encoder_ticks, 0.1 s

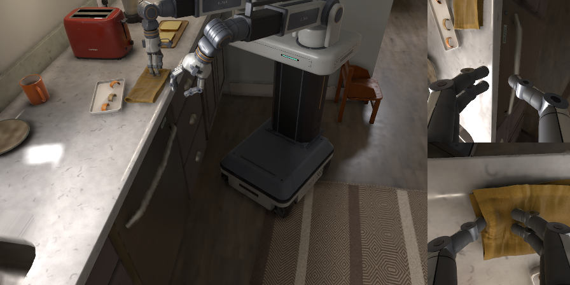R joints 15 97 68 4 -93 -46, 531 -288 939, 8 6 -100, 85 52 10, 34, tips 0 -27 145, 12 25 147, -12 25 147. L joints -2 102 145 29 -82 -56, 667 21 1040, 29 -49 -82, -42 70 -57, 27, tips 0 22 145, 12 -21 146, -12 -21 146. Torso joints 613. Camera 1281 789 1682, -51 -53 -68, -67 74 -7
2217,3149,68,2092,984,1524,34,0,-27,145,12,25,147,-12,25,147,2024,3203,145,2383,1110,1413,27,0,22,145,12,-21,146,-12,-21,146,613

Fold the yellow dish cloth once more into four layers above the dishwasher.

2216,3149,68,2092,984,1524,41,0,-29,146,12,28,147,-12,29,147,2024,3203,145,2383,1110,1413,26,0,22,145,12,-21,146,-12,-22,147,613
